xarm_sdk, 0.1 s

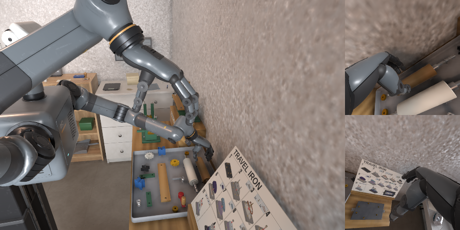R 413 -331 589, 0 0 -100, 91 -42 0, 96, tips 17 -13 122, 29 106 123, 6 107 125, -18 107 121. L 688 94 101, -1 0 -100, -100 3 1, 45, tips 17 -16 123, 26 -77 125, 6 -78 124, -15 -78 121. Base. Camera 340 -730 775, 20 88 -44, 97 -22 1
right.set_servo_cartesian([412.6, -331.1, 589.0, -179.8, -0.1, 65.0])
right.set_gripper_position(850)
right.move_thumb(16.8, -12.7, 121.9)
right.move_index(29.1, 106.0, 123.5)
right.move_middle(5.6, 107.0, 124.6)
right.move_ring(-18.0, 106.8, 121.1)
left.set_servo_cartesian([688.0, 94.3, 100.8, 179.5, 0.0, -91.9])
left.set_gripper_position(395)
left.move_thumb(16.9, -16.3, 123.3)
left.move_index(26.3, -77.1, 124.9)
left.move_middle(5.6, -77.8, 124.5)
left.move_ring(-15.3, -77.8, 121.1)
base.move(0.0, 0.0, 0.0)

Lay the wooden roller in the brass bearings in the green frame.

right.set_servo_cartesian([412.6, -331.0, 589.0, -179.8, -0.1, 65.0])
left.set_servo_cartesian([693.8, 79.9, 80.8, 180.1, -0.1, -93.9])
left.set_gripper_position(397)
left.move_thumb(17.0, -16.2, 123.4)
left.move_index(26.8, -77.1, 124.9)
left.move_ring(-15.8, -78.2, 121.1)
